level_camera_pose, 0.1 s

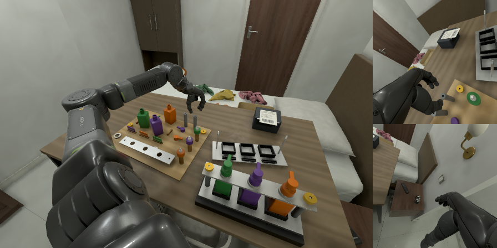R 482 202 -150, 0 100 0, 81 0 59, 96, tips 15 -12 123, 21 106 124, 4 106 125, -13 107 122, -28 104 102. L 30 406 623, 0 100 0, -84 0 -55, 35, tips 15 -22 124, 24 -72 126, 6 -73 125, -10 -40 67, -22 -39 60. Base. Head 54 37. Camera 1393, -2 62 78, 100 3 0
R621551212500600500581500559096t500500500i500500500m500500500r500500500l500500500 L507601406500600500416500445035t500500500i500500500m500500500r500500500l500500500 B500500500 E500500

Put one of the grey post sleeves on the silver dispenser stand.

R621551213 L507601406500600500416500445031t500498500i500502500m500504500
